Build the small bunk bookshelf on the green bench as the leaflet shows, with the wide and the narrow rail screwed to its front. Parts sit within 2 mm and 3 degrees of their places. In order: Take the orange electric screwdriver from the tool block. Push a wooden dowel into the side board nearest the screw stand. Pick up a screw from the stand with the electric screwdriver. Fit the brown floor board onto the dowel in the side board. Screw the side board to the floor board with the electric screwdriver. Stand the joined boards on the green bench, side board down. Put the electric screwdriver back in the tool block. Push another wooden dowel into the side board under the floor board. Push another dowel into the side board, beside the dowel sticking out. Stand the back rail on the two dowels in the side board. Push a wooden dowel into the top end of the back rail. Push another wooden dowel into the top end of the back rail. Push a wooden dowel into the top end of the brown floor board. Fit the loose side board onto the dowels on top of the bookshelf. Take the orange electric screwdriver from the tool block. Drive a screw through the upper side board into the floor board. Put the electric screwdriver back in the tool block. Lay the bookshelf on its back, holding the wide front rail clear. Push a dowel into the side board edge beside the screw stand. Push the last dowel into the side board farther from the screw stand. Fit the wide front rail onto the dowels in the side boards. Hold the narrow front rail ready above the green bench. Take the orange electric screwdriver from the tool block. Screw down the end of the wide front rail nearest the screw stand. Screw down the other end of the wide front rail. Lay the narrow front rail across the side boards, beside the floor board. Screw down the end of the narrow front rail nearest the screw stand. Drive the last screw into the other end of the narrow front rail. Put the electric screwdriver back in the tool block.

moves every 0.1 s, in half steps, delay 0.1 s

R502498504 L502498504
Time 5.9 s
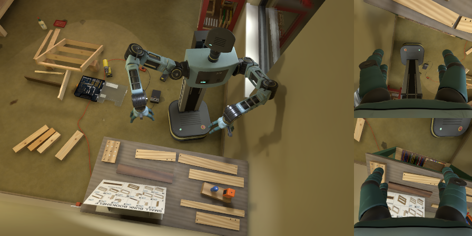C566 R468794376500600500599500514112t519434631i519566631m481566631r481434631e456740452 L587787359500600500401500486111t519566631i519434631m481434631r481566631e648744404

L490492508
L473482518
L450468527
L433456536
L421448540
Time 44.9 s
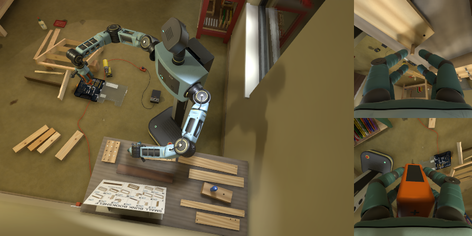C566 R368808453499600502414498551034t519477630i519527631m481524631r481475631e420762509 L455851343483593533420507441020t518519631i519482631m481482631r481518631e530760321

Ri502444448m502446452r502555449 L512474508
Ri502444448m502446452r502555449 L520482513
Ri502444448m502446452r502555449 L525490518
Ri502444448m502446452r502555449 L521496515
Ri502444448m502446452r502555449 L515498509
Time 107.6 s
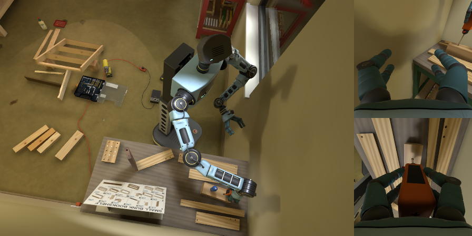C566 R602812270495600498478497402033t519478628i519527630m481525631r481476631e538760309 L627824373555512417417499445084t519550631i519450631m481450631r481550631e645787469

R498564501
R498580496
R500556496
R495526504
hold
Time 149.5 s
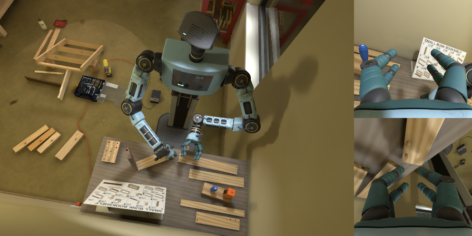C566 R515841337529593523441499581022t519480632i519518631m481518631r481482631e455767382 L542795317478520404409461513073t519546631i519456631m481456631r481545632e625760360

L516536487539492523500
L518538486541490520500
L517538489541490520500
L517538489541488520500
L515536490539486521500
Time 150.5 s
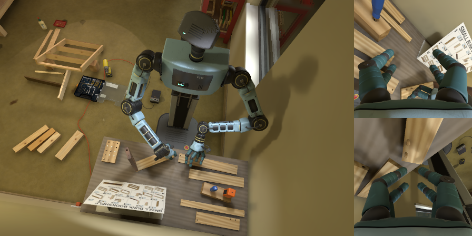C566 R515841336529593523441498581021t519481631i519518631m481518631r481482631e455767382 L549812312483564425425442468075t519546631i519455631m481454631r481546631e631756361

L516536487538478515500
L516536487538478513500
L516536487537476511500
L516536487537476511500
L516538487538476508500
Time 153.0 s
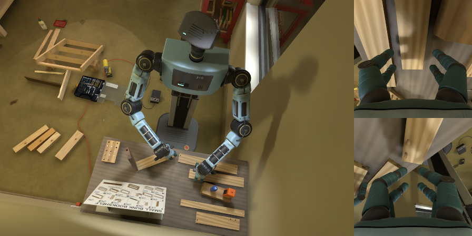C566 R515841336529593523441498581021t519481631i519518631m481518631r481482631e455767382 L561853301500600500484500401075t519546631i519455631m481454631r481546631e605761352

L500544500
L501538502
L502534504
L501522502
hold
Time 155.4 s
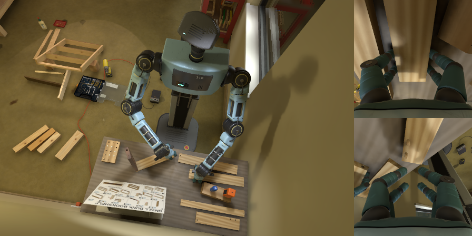C566 R515841336529593523441498581021t519481631i519518631m481518631r481482631e455767382 L561862301501600500484500401056t520534630i519461631m481462631r481535631e597763353

R519490542 L500440504497500499500
R530486563 L501420508490506496500
R535482574 L505424517482514492500e577476499
R535484574 L507440523473522487500
R529486566 L508460525470524484500
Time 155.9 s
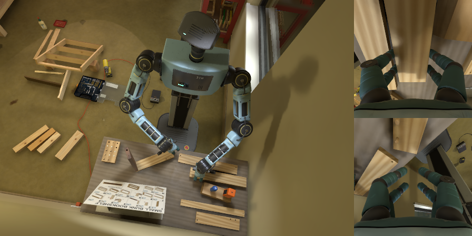C566 R521838348529593523441499581021t519481631i519518631m481518631r481482631e452769388 L562849303503599491477492403056t520534630i519461631m481462631r481535631e612760353

R519492542 L510474524467526483500
R509496522 L514480524466526481500
L519482525466526479500
L522484523467524477500
L527484524468524474500
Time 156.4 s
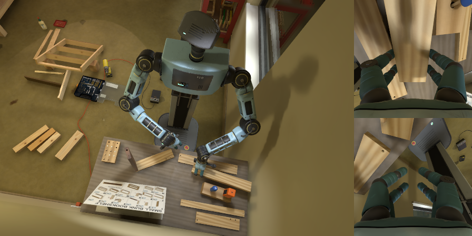C566 R523837353529593523441498581021t519481631i519518631m481518631r481482631e451770390 L566844307513592463455472415056t520534630i519461631m481462631r481535631e621758356

L529484523468522474500
L533486523467522472500
L537486522467522472500
L541488520468520470500
L542488519468520470500
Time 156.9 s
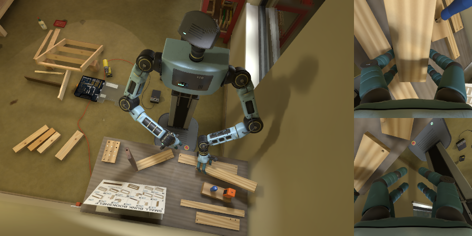C566 R523837353529593523441498581021t519481631i519518631m481518631r481482631e451770390 L573841311520579442438464431056t520534630i519461631m481462631r481535631e625758359

L546488518469518467500
L548488517469516465500
L552490516469514465500
L555492514469514465500
L559492513470514464500
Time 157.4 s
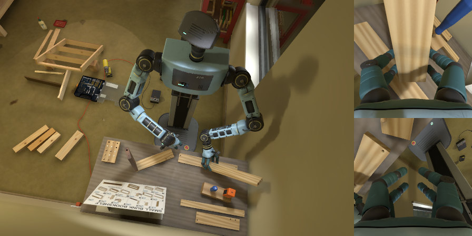C566 R523837353529593523441498581021t519481631i519518631m481518631r481482631e451770390 L584839313528557423422467447056t520534630i519461631m481462631r481535631e628759362

L562494509470512463500
L566496508472510462500
L567496505472508462500
L568496503472506462500
L570498502472504462500
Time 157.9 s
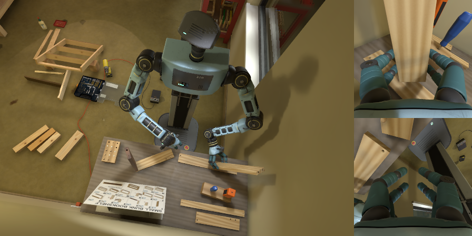C566 R523837353529593523441498581021t519481631i519518631m481518631r481482631e451770390 L600837314534528410410482460056t520534630i519461631m481462631r481535631e628761365

L574500500472504462500
L575500498473502461500
L568502496476502467500
L559502496480500471500
L538500498488500481500
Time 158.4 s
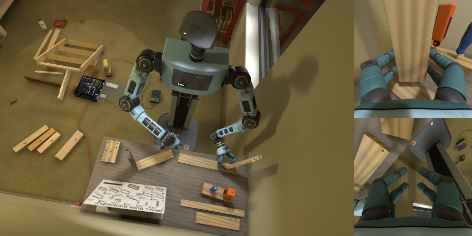C566 R524837353529593523441498581021t519481631i519518631m481518631r481482631e451770390 L614837312536504407407497464056t520534630i519461631m481462631r481535631e625766368

hold
L503498503498498496500
L499498503
hold
hold
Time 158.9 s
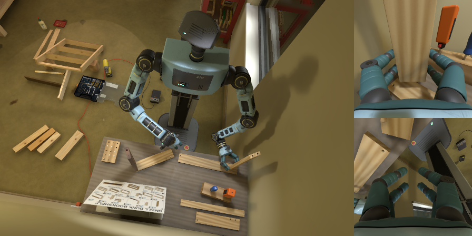C566 R523837353529593523441498581021t519481631i519518631m481518631r481482631e451770390 L616837312537500407407500463056t520534630i519461631m481462631r481535631e624767369

hold
hold
L497498503
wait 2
B500498500
B500492500
L496496502 B500483500
Lt499458481i501563460m501564457r501440460 B500474500
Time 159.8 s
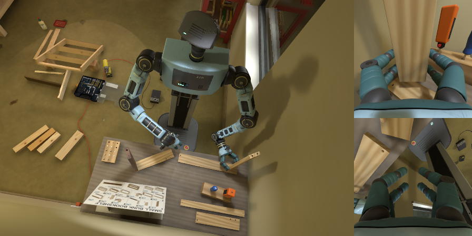C566 R522837353529593523441498581021t519481631i519518631m481518631r481482631e448770390 L615838313537500407407500463056t520534630i519461631m481462631r481535631e621767370

B500466500
B500458500
B500450500
B500444501
B500440501
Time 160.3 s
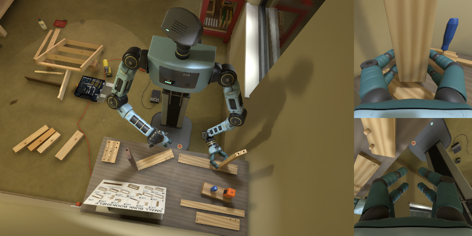C566 R500837357529593523441498581021t519481631i519518631m481518631r481482631e424770394 L593837316537500407407500463056t519534630i519462631m481462631r481535631e598767373

B501437500
B501434500
B500432500
B500431501
B500432500
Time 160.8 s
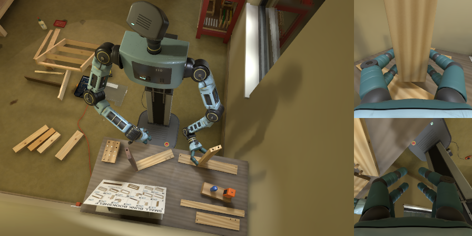C566 R466837362529593524441498580021t519481631i519518631m481518631r481482631e390770399 L558837321537500407407500463056t519534630i519462631m481462631r481535631e563767379

B500434500
L501498502 B500438500
B501442501
B500448501
B500454500
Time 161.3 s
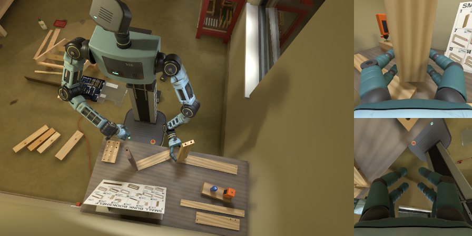C566 R432837367529593523440498580021t519481631i519518631m481518631r481482631e358770404 L525837327537500407407500463056t519534630i519462631m481462631r481535631e531767384

B500462500
B500470500
B500478500
B500487500
hold
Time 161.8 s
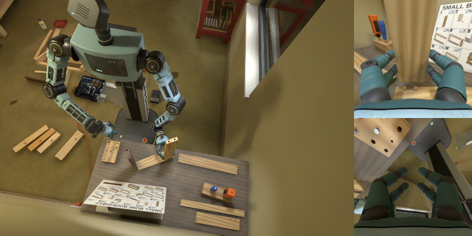C566 R415837370529593523441499580021t519481631i519518631m481518631r481482631e343770406 L508837329537500407407500463056t519534630i519462631m481462631r481535631e516767386

hold
L516496508 B500500500
L524492516
L519506516
L509522511
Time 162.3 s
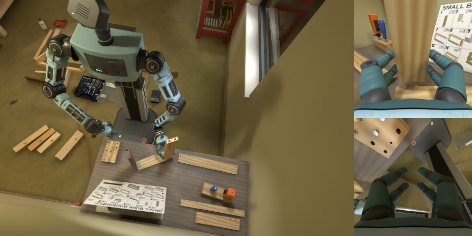C566 R416837370529593524440498580021t519481631i519518631m481518631r481482631e343770406 L511837331537500407407500463056t519534630i519462631m481462631r481535631e518766387

L502524504
L501514502
hold
hold
hold
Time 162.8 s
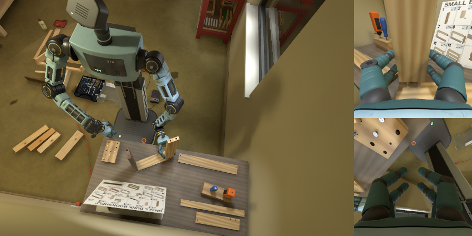C566 R416837370529593524440498580021t519481631i519518631m481518631r481482631e343770406 L512841331537500407407500463056t519534630i519462631m481462631r481535631e515768388

hold
L494502500500502500500
L489508500502504499500
L489514500
L494514500
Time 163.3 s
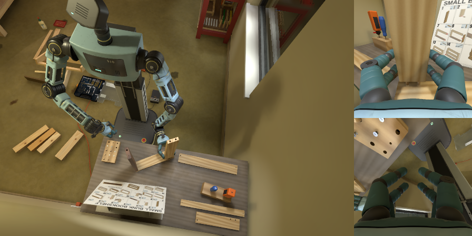C566 R416837370529593524440498580021t519481631i519518631m481518631r481482631e343770406 L511842331536501407407501464056t519534630i519462631m481462631r481535631e514769388

hold
hold
hold
hold
L499512503
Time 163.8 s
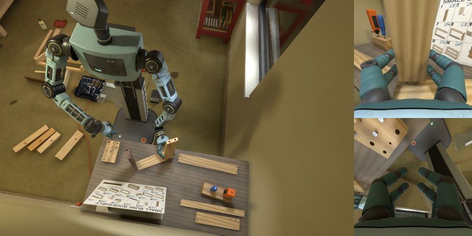C566 R416837370529593523440498580021t519481631i519518631m481518631r481482631e343770406 L510843331536500407407501464056t519534630i519462631m481462631r481535631e513770389

L499522503
L497530503
L498538501t499457480m500563459
L497546499
L498544496
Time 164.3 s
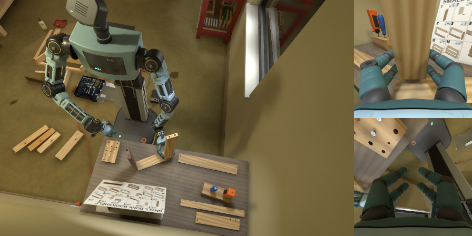C566 R415837371529593523440499580021t519481631i519518631m481518631r481482631e343770406 L510846331536499407407500464056t519533630i519461631m481462631r481535631e507773391

L499532498
L499522498
hold
hold
hold
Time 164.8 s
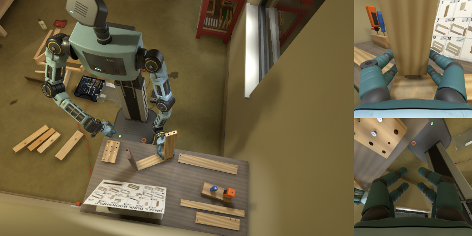C566 R415837371529593523440499580021t519481631i519518631m481518631r481482631e343770406 L510849331536498407407500464056t519533630i519461631m481462631r481535631e504775393

hold
L499520498
L499522498
hold
L499522498
hold
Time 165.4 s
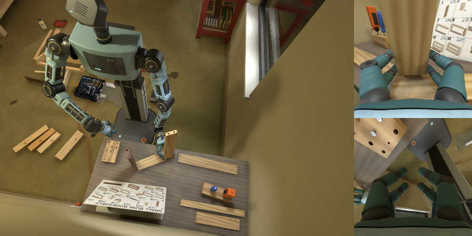C566 R415837371529593523440499580021t519481631i519518631m481518631r481482631e343770406 L510849331536498407407501464056t519533630i519461631m481462631r481535631e502776394

hold
hold
L499514498
L499506498
L499498498
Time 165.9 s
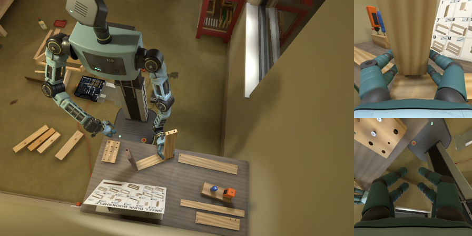C566 R415837371529593523440499580021t519481631i519518631m481518631r481482631e343770406 L510849331536499407407500464056t519533630i519461631m481462631r481535631e504775393

L499494498
L500492500
hold
hold
hold
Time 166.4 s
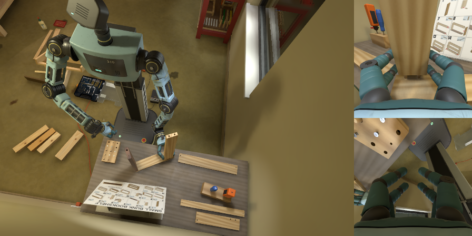C566 R416837370529593524441498580021t519481631i519518631m481518631r481482631e343770406 L511848331535501407407501465056t518533630i519461631m481462631r481535631e508773391

hold
hold
L498484501
L498470501
L499470503
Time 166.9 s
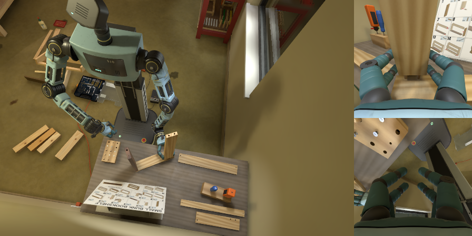C566 R416837370529593524440498580021t519481631i519518631m481518631r481482631e343770406 L510846331536501407407501464056t518533630i519461631m481462631r481535631e510772390

hold
hold
hold
hold
L500508500
L501518497499500498500
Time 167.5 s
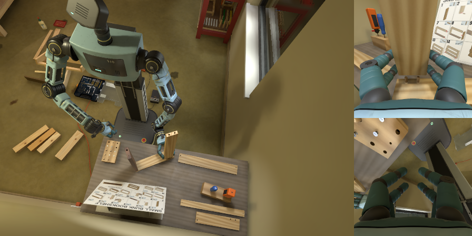C566 R416837370529593524440498580021t519481631i519518631m481518631r481482631e343770406 L510844331535501407407501465056t518533630i519461631m481462631r481535631e512771390

L501522497
L500520500
L499518503
L499514503
hold
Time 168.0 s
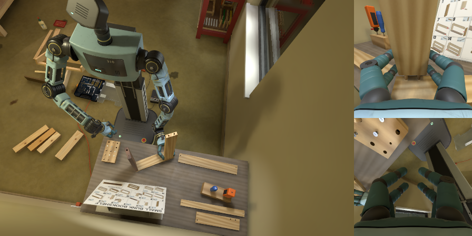C566 R416837370529593524440498580021t519481631i519518631m481518631r481482631e343770406 L511848330535500406406501465056t518533630i519461631m481462631r481535631e506774392

hold
L499508503
hold
L499508503
hold
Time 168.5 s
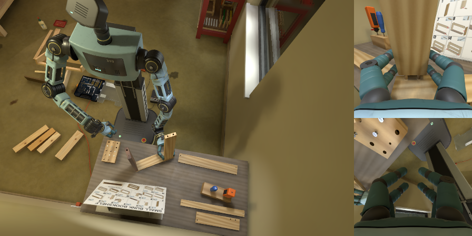C566 R415837370529593523440498580021t519481631i519518631m481518631r481482631e343770406 L511848330536499407407503464056t518533630i519461631m481462631r481535631e505774392

hold
L499500503
L499492503
L499490503
hold
L499492503500500500500
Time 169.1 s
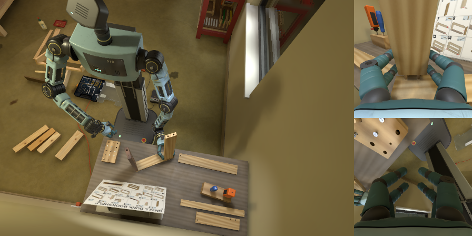C566 R416837370529593524440498580021t519481631i519518631m481518631r481482631e343770406 L511848330536501407407502464056t518533630i519461631m481462631r481535631e508773391

hold
L499496503
hold
L501502502
L500506504
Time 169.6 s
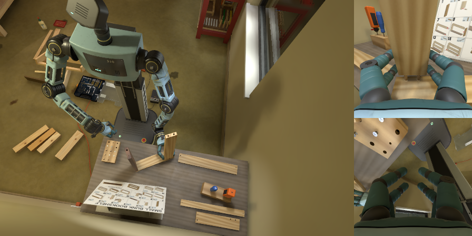C566 R416837370529593524440498580021t519481631i519518631m481518631r481482631e343770406 L511847330536501407407502464056t518533630i519461631m481462631r481535631e508773391

L500508506503500501500
L500510504
L499508503
hold
L499502503
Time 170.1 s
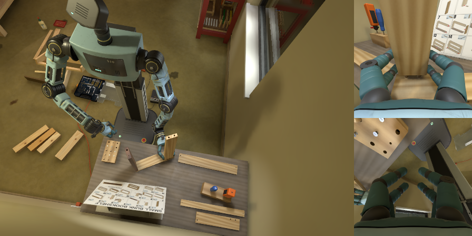C566 R416837370529593524440498580021t519481631i519518631m481518631r481482631e343770406 L511849331536502407407502464056t518533630i519461631m481462631r481535631e507774392

L501500502498500501500
hold
hold
hold
L500510504
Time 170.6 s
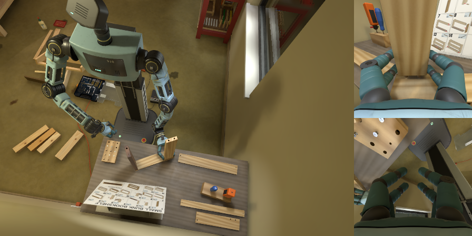C566 R415837370529593524440498580021t519481631i519518631m481518631r481482631e343770406 L511849331535503407407503465056t518533630i519461631m481462631r481535631e507774392

L499520503
L499528503
L500528504
L500526504
L500522506e409526548
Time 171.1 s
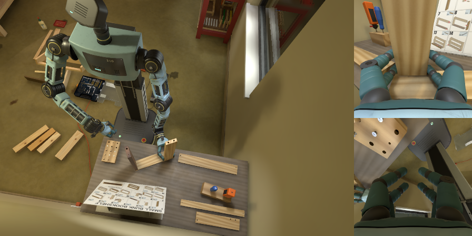C566 R415837371529593523440499580021t519481631i519518631m481518631r481482631e343770406 L511853330535501406407503465056t518533630i519461631m481462631r481535630e497778396

Le424520542
hold
hold
hold
hold
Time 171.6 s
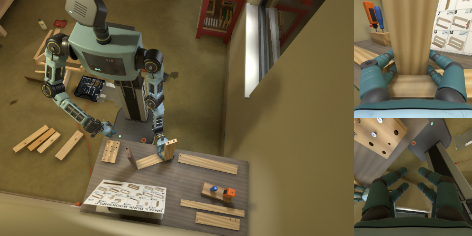C566 R415837370529593523440499580021t519481631i519518631m481518631r481482631e343770406 L511853330536500407407503464056t519533630i519461631m481462631r481535631e487780401

L500510504e534496484
L500504504e564488467
L500502506e561486469
Le531492485
L500502506
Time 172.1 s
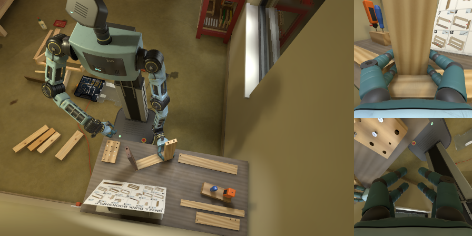C566 R415837370529593523440498580021t519481631i519518631m481518631r481482631e343770406 L511853330536501407407503465056t518534630i519461631m481462631r481535631e497778396

hold
hold
hold
L500500504
L500496504
L500494504
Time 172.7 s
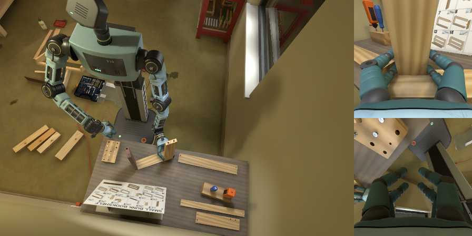C566 R415837370529593524440498580021t519481631i519518631m481518631r481482631e343770406 L511853330536501407407503464056t518534630i519461631m481462631r481535631e498777395

hold
hold
hold
hold
hold
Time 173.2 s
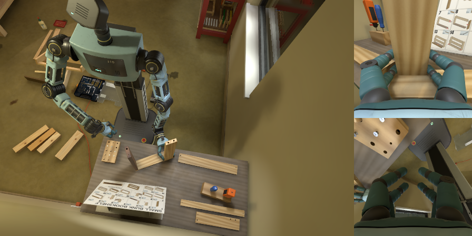C566 R416837370529593524440498580021t519481631i519518631m481518631r481482631e343770406 L511853331536502407407503464056t518534630i519461631m481462631r481535631e500777395

L499498503
Lt500476494i500539489m500539488r500463488
Lt500501500i500501500m500499500r500499500
Lt500502500i500498500m500498500r500502500
Lt500504500i500496500m500496500r500504500
Lt500511500i500491500m500491500r500510500
Lt500516501i500486500m500486500r500515500
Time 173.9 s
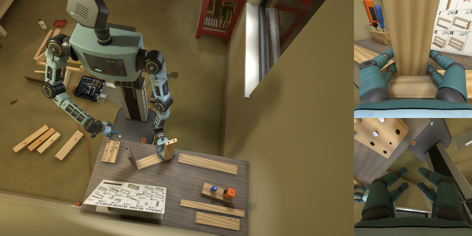C566 R416837370529593524440498580021t519481631i519518631m481518631r481482631e343770406 L511853331536502407407502464073t518543630i519454631m481454631r481542631e500777395

Lt501511501i500492500m500492500r500511500
Lt501504500i500498500m500498500r500505500
Li500502500
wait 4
L501496502
L496494512
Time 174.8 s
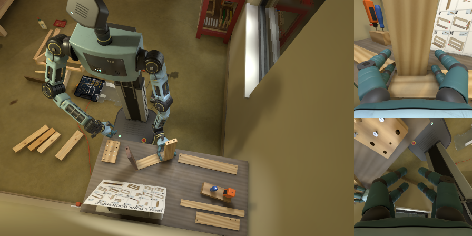C566 R416837370529593524440498580021t519481631i519518631m481518631r481482631e343770406 L511853331536502407407502464084t519550631i519449631m481450631r481550631e500777395

L489492531
L481490553
L473486571
L471486577
L471486572
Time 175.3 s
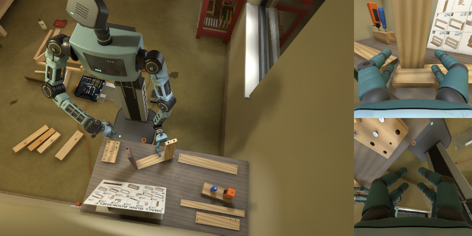C566 R416837370529593524440498580021t519481631i519518631m481518631r481482631e343770406 L507851341536502407407502464084t519550631i519449631m481450631r481550631e506776395

L479490554
L488494533
hold
L500498504
hold
